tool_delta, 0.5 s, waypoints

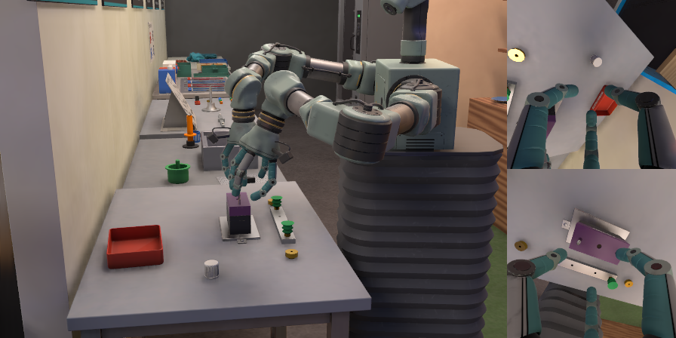R -28 425 1474, 0 100 0, 4 0 100, 82, tips 0 -49 146, 43 24 147, -42 25 147. L -30 389 1238, -40 91 -9, -35 -24 -91, 46, tips 0 31 146, 27 -16 147, -27 -15 146. Base. Camera 579, 0 27 96, 100 1 0

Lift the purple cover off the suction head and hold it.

R514479509500500483500t500500500i500500500m499500500 L500500500500500500501t500500500i500500500m500500500 B500500500
